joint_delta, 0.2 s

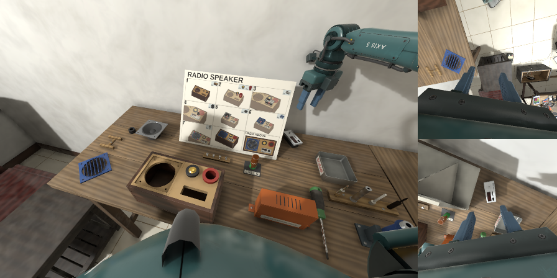R joints 110 47 -119 59 -71 85 -5, 563 -422 1001, 0 0 -100, 21 -98 0, 53. L joints 135 91 -114 113 98 -109 67, 332 441 1064, 0 0 -100, -67 74 0, 52. Torso joints 389. Base. Head -7 45. Camera 110 -9 1320, 70 -8 -70, -12 -99 0

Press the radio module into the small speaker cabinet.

R445504497510492440520500 L499500500500500501500500 B500500500
